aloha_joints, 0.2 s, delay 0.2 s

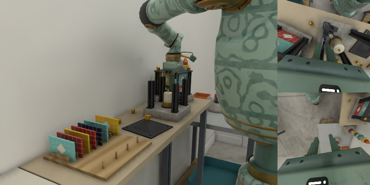R joints 106 74 -83 119 -125 131 -129, 361 -348 371, 1 0 -100, 78 62 1, 34. L joints 84 -3 -109 56 -108 81 -116, 501 -30 111, -1 -3 -100, -47 88 -2, 18. Torso joints 451. Base. Camera -383 701 379, 82 -51 -25, -53 -85 0
[1.475, -0.057, -1.908, 0.980, -1.891, 1.421, -2.021, 0.16, 1.848, 1.284, -1.457, 2.081, -2.189, 2.290, -2.252, 0.31, 0.451, 0.000, 0.000, 0.000]

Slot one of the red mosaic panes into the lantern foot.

[1.637, 0.078, -1.883, 1.225, -1.861, 1.512, -1.977, 0.16, 1.848, 1.282, -1.457, 2.082, -2.190, 2.290, -2.250, 0.31, 0.451, 0.000, 0.000, 0.000]
